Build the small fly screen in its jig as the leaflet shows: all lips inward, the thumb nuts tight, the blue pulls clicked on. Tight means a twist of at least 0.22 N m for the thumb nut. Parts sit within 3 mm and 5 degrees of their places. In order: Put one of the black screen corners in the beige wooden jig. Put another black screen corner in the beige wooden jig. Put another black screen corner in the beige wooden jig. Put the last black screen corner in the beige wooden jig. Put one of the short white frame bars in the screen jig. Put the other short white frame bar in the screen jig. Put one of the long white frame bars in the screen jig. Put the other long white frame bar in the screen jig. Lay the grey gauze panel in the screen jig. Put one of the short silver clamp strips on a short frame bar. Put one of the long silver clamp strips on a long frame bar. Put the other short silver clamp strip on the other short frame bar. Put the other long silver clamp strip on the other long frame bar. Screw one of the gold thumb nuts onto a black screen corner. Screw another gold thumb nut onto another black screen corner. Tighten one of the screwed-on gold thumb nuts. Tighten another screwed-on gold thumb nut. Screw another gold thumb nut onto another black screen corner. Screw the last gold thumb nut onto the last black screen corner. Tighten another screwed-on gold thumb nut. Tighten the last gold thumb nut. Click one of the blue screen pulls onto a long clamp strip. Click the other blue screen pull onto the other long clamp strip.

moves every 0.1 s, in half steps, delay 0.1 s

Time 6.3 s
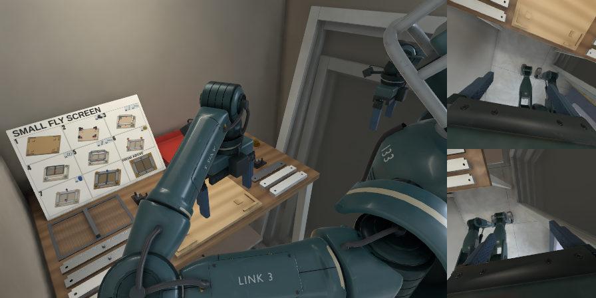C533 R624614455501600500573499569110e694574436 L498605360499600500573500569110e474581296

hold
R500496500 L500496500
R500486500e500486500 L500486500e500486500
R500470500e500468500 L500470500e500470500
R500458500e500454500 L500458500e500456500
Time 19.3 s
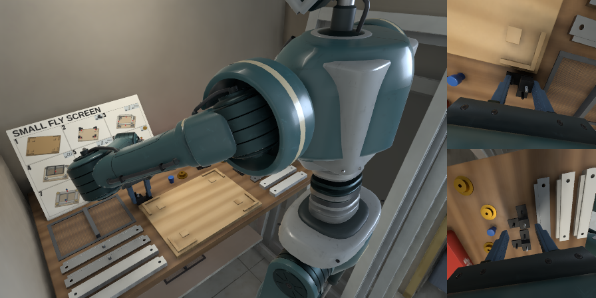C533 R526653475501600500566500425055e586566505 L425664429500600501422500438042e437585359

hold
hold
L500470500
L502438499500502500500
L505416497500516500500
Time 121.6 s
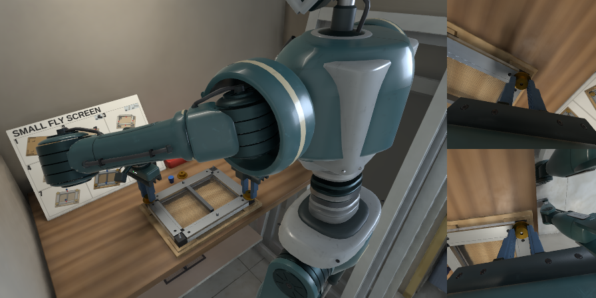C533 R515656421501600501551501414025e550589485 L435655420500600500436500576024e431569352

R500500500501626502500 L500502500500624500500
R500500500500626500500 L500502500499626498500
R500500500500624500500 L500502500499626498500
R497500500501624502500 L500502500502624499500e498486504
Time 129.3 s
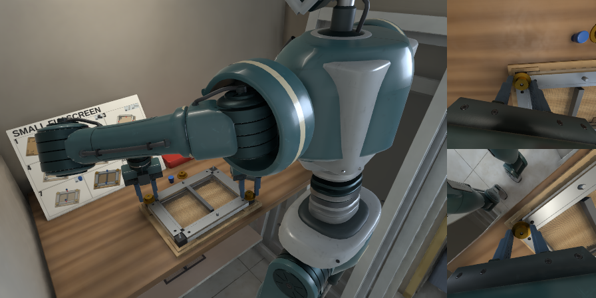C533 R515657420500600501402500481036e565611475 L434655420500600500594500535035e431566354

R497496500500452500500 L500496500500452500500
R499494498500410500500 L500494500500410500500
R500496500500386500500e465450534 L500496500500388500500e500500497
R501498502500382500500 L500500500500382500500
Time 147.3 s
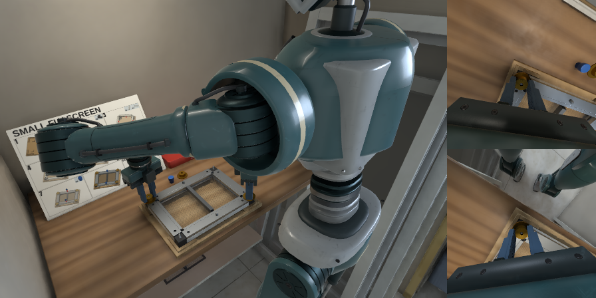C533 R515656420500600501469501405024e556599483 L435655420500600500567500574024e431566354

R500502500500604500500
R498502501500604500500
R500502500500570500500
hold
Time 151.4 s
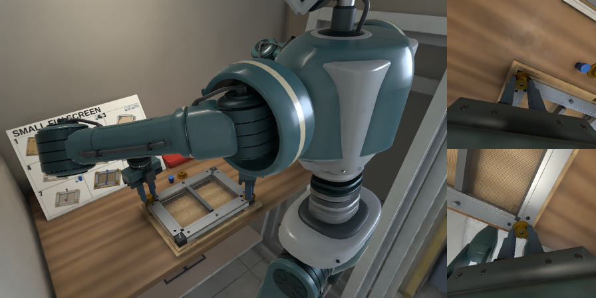C533 R515656420499600501539499592025e535566483 L435655420500600500567500574024e431566354

R498500501500594500500
R500500503500576500500
R501500502500540500500
hold
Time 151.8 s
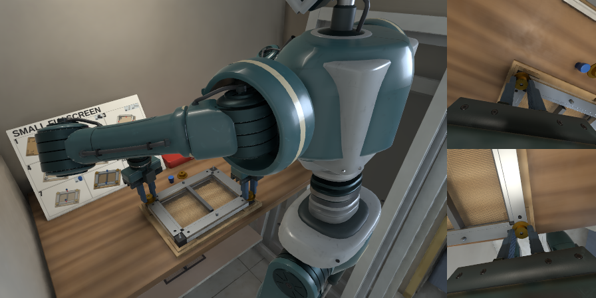C533 R515656420500600501578500562025e538571485 L435655420500600500567500574024e431566354

hold
R500500500500544500500
R500500500500588500500
R500500500500608500500
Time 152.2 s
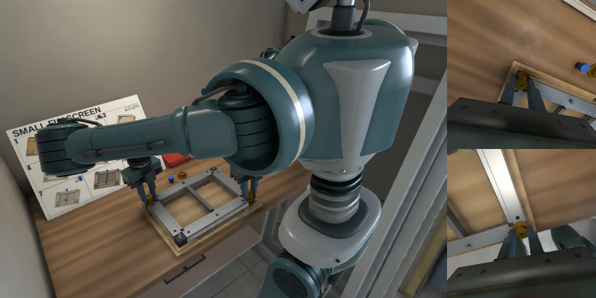C533 R515656420500600501593500537025e540574485 L435655420500600500567500574024e431566354

R500502500500604500500
R500502500500570500490
hold
hold
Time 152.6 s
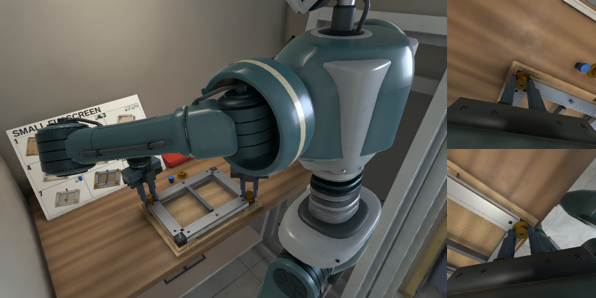C533 R515656421500600501599500489025e543580486 L435655420500600500567500574024e431566354

hold
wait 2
R500500500500544500500
R502500499500588500500
R500500500501608502500
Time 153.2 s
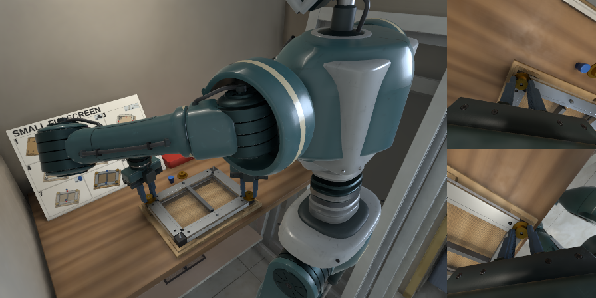C533 R515656420500600501592501461025e546583486 L435655420500600500567500574024e431566354

R500502500500604500500
R500502500500570500500
hold
hold
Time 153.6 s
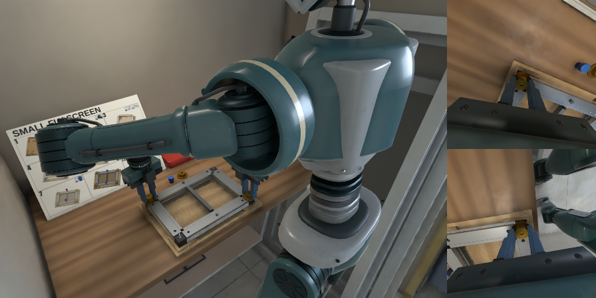C533 R515656420500600501562501422025e549589485 L435655420500600500567500574024e431566354

R500500500500500500500
R500500500500508500500
R500500500500544500500
R499500498500582500500
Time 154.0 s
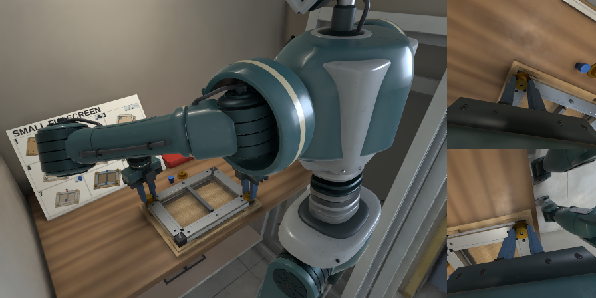C533 R515656420500600501558501418024e550590485 L435655420500600500567500574024e431566354

R500500500500604500500
R500500500500604500500
R500502500498570501500
hold
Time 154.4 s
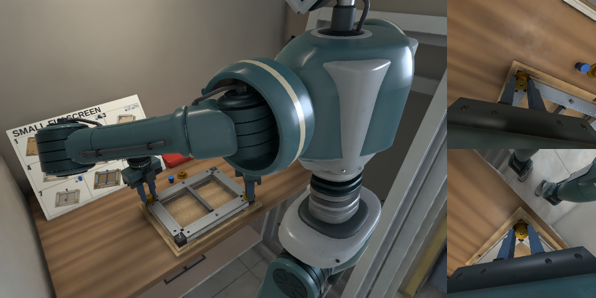C533 R515656420500600501494501400026e555598483 L435655420500600500567500574024e431566354

R500502500500506500500
hold
hold
R500500500500530500500
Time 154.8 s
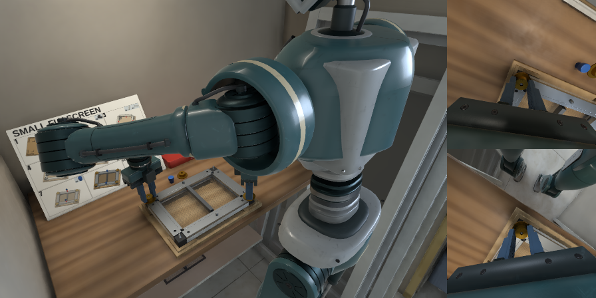C533 R515656420500600501488501401024e556598483 L435655420500600500567500574024e431566354

R500500500500556500500
R500502500500546500500
hold
hold
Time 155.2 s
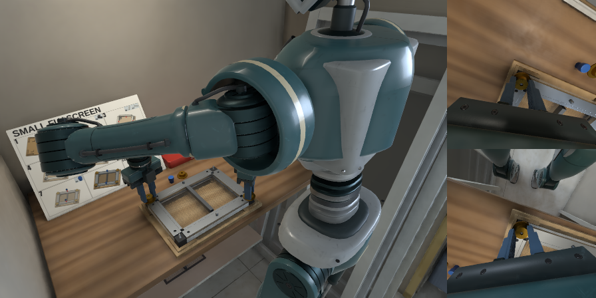C533 R515656420500600501463501407024e557601482 L435655420500600500567500574024e431566354

hold
R500502500500504500514 L500500500500500500515
R500502500500504500511 L500500500500500500511
R500500500
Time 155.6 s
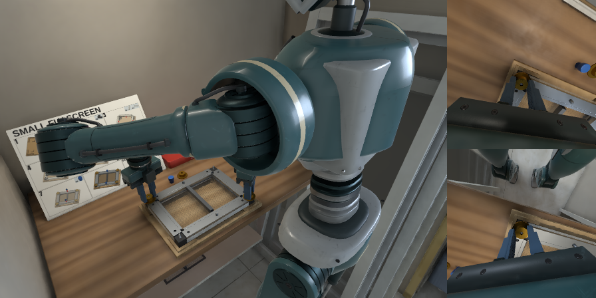C533 R515656420500600501462501407033e558601481 L435655420500600500567500575029e431566354

hold
R500486500e495490506 L500488500
R500464500 L500464500
R502460523500482500500 L506460515500478500500
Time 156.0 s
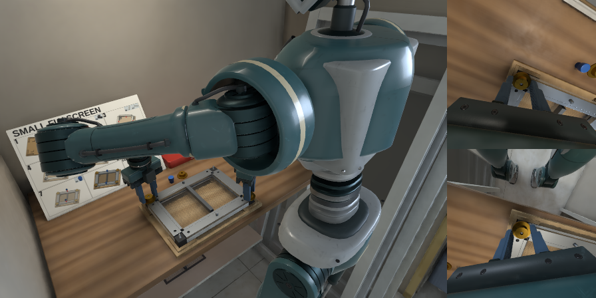C533 R515655420500600501461501408035e557599482 L435654420500600500567500574035e430565353

R506478564500452500500 L519478538500440500500
R509498606499424498503 L531498561500408500503
R512504628499408498500 L535504571500392500500
R511504634500402500500 L536504572500388500500
